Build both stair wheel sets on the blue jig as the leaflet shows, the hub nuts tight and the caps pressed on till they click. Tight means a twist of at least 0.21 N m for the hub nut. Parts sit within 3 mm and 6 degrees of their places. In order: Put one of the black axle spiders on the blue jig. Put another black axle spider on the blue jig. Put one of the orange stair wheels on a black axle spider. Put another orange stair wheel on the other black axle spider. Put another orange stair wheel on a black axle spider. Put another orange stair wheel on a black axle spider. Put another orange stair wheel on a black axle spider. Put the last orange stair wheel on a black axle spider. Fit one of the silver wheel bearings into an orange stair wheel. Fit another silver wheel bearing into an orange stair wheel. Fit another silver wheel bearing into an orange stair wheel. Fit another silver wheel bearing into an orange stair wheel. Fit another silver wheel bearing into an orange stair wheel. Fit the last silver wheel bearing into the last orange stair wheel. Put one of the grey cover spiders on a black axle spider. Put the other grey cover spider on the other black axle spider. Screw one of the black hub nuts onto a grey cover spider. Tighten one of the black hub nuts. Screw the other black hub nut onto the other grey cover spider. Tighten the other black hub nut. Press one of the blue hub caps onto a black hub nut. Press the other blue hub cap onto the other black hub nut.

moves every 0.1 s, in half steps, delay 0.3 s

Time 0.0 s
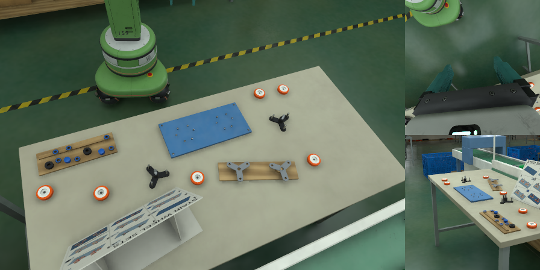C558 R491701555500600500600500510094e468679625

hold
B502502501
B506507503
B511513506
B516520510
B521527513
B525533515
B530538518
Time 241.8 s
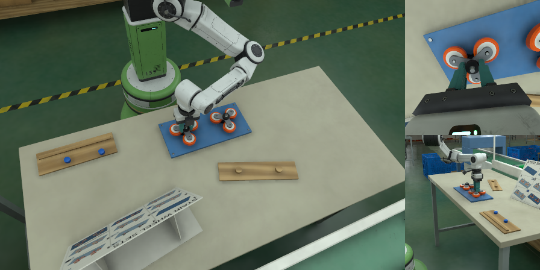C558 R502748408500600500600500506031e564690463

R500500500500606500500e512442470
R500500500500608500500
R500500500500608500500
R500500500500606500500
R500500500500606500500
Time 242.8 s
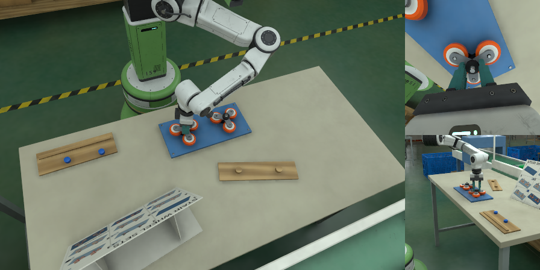C558 R502748408500600500478500402031e568663449

R500502500500596500500e500506502
R500502500500582500500
R500500500500552500500
hold
hold
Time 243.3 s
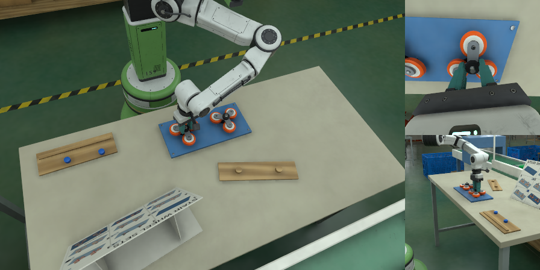C558 R502748408500600500411500455032e568661448

hold
R500500502500522500500e501518511
R500500502500540500500e501518511
R500500500500532500500
hold
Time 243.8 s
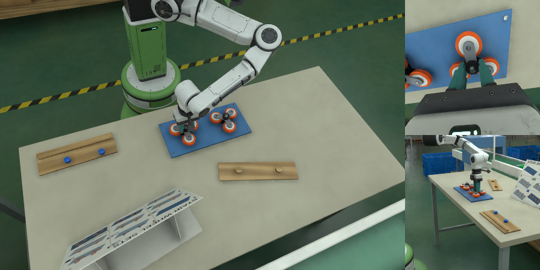C558 R501748408500600500404500472031e568661448

hold
hold
R502500500498528500500
R502500500498552500500e499494498
R500500500500542500500
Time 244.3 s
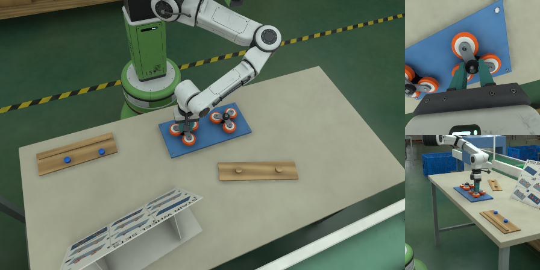C558 R501748408500600500402500481029e568662449

R500500500500520500500
hold
hold
R502500500500504500515
R502500500500504500509
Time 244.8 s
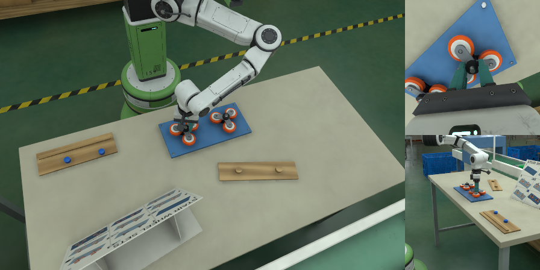C558 R501748408500600500400500505029e568661448

hold
hold
R498498500e500506502
R498480500e502506509
R501460502500498500500e504498516
R515442508500488500500e513502540
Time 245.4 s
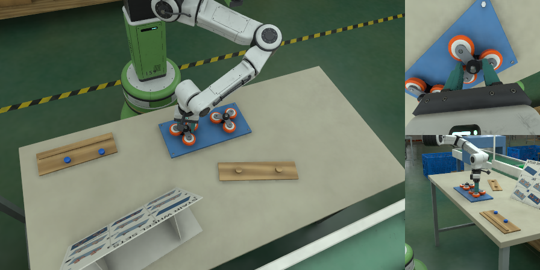C558 R502748408500600500400500507038e568661449

R532432512500478500500e519512566
R552444521500470500500e519520589
R567462527500464500503e517506597
R573478530500462500500e511506597
R573488530500464498500e505518596
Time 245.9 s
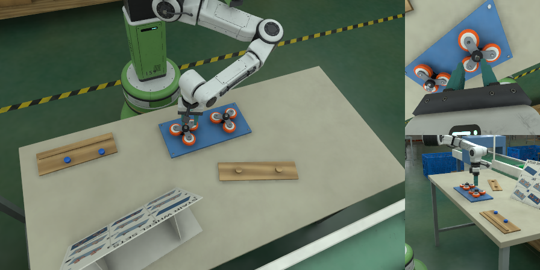C558 R508734411500600500400500493038e572663462

R571496530500464500500e498520592
R573498528500464500503e496510590
R573502530500464500500e492500581
R575508531500466500500
R575518531500466500500
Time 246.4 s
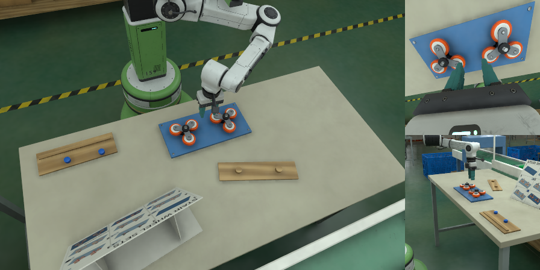C558 R527731419500600499408500461041e573666488

R571528528500470498500
R547534520502480499500
R522536510500488500500
R506526501
R502512500
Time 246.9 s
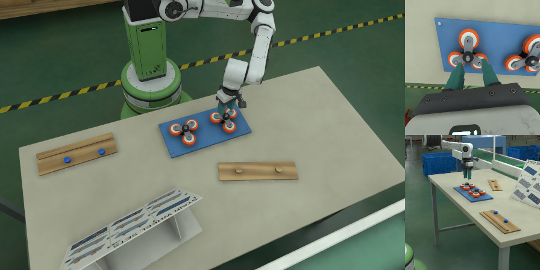C558 R544737426500600500422500437041e570668504

hold
hold
hold
R500514500500498500500
R500530500
R498536500500496500500
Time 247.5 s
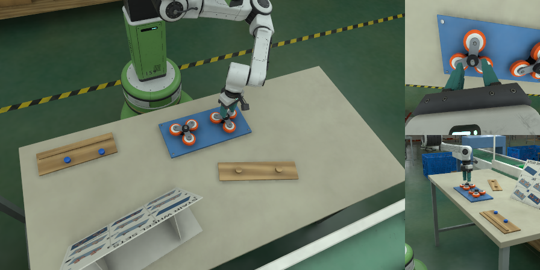C558 R545740427500600500424500436041e569670505

R498532500500496500460
R500522500
hold
hold
hold
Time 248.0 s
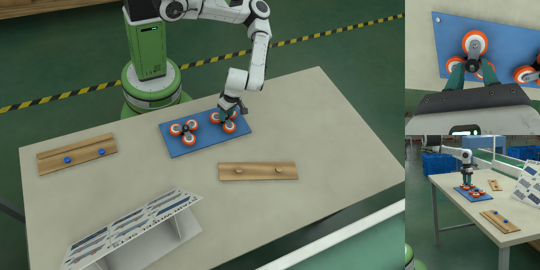C558 R545748427500600500425500434036e568674505

hold
hold
R498500500500520500500
R500500500500538500500
R500500500500532500500
hold
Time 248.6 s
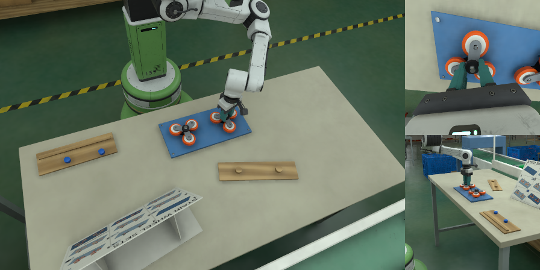C558 R545748427500600500424500434029e568674505

hold
R500500500500504500514
R500500500500504500508
hold
hold
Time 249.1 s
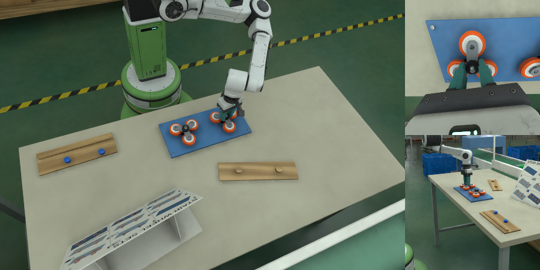C558 R545748427500600500415500448030e568672504

R500496500
R500478500
R494458499
R469446490500496500500
R439444479500492500497
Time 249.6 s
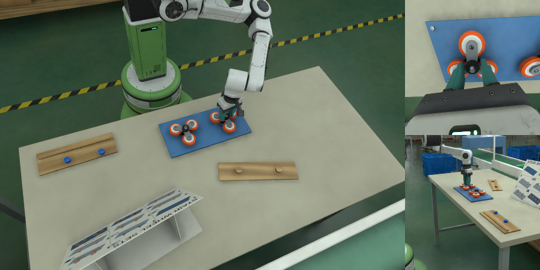C558 R545746426500600500414500449038e569671504

R415458471500490500500
R401476467500490500500
R393490465502490500500
R393496465502490500500
R393498465500488500500
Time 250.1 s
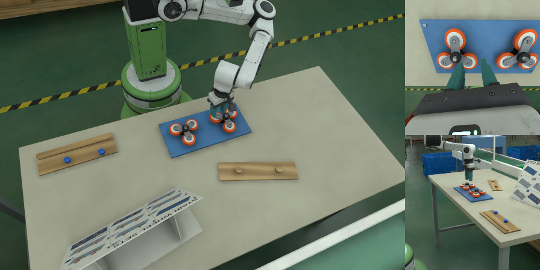C558 R529735421500600500418500443038e572670491

R393500465500488500500
R392500463500486500500
R392500463500486500500
R393500465500486500500
R393500465500488500500e437524381
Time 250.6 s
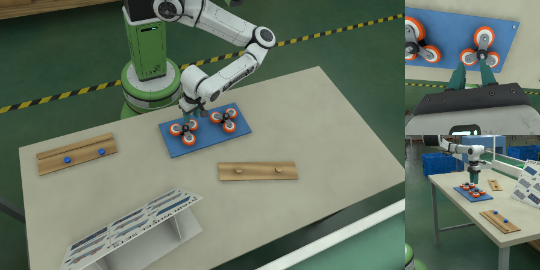C558 R501734411500600500424500435035e567679459

R393500465500488500500e434494376
R394498463498486500500e428488383
R394498463498486501500e417506401
R393500465500486502500e410516414
R393500465500488500500
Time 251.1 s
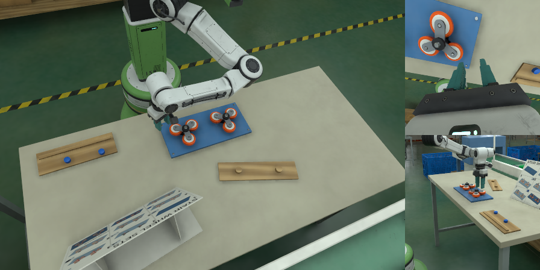C558 R473734401501600500433501426035e551683427

R393500465500488500500
R393500465500488502500
R394502463498488501500
R394510463498488501500
R397520466500490500500
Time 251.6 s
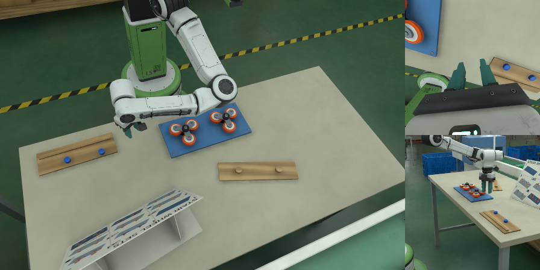C558 R445735391500600501442501419035e525686406

R411538470500490500500e413508476
R426552474498492501500e431510487
R457556483498494501500
R482550491
R497532497
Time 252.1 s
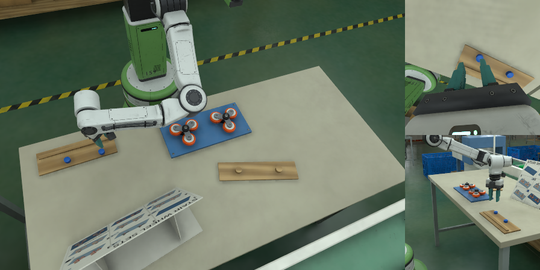C558 R420742383501600501450501413035e501688397

R500514498
R502502500
hold
hold
hold
